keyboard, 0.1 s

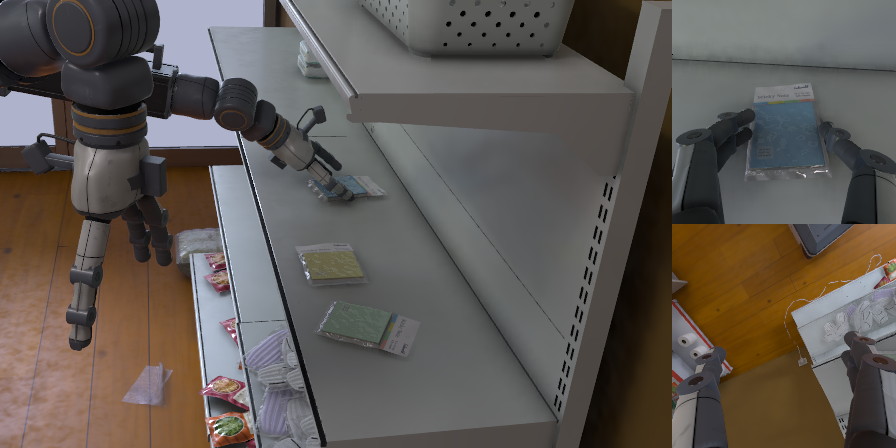R -171 408 651, 0 100 0, 22 0 98, 126, tips 0 -75 146, 12 74 147, -12 74 147. L 42 596 1345, 71 63 31, 33 10 -94, 72, tips 0 48 146, 12 -39 147, -12 -43 146. Camera 618, 3 45 89, 100 -7 0

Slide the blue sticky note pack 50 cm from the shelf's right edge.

L> a5 s19 e2 x15
